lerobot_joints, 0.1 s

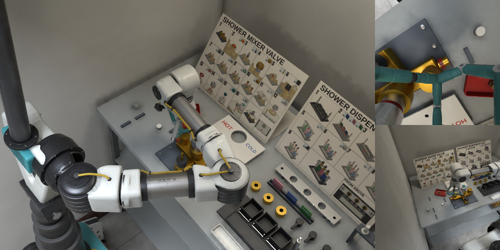R joints 98 43 -89 126 93 -91 56, 496 -105 61, 1 0 -100, 90 45 0, 0, tips 0 -4 165, 4 2 166, -4 2 166. Torso joints 287. Camera -202 -833 1417, 43 44 -79, 75 -66 4
{"j1.pos": 98.3, "j2.pos": 43.0, "j3.pos": -89.1, "j4.pos": 125.7, "j5.pos": 93.2, "j6.pos": -91.3, "j7.pos": 56.4, "grip.pos": 0, "thumb_x.pos": 0.0, "thumb_y.pos": -4.0, "thumb_z.pos": 165.1, "index_x.pos": 4.0, "index_y.pos": 2.2, "index_z.pos": 166.0, "middle_x.pos": -4.3, "middle_y.pos": 1.9, "middle_z.pos": 165.8, "t1.pos": 287.2}

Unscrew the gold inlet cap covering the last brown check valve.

{"j1.pos": 97.8, "j2.pos": 45.9, "j3.pos": -89.4, "j4.pos": 128.5, "j5.pos": 92.9, "j6.pos": -91.2, "j7.pos": 56.1, "grip.pos": 9, "thumb_x.pos": 0.0, "thumb_y.pos": 9.6, "thumb_z.pos": 156.5, "index_x.pos": -15.1, "index_y.pos": -8.2, "index_z.pos": 154.2, "middle_x.pos": 14.7, "middle_y.pos": -8.7, "middle_z.pos": 154.1, "t1.pos": 286.9}
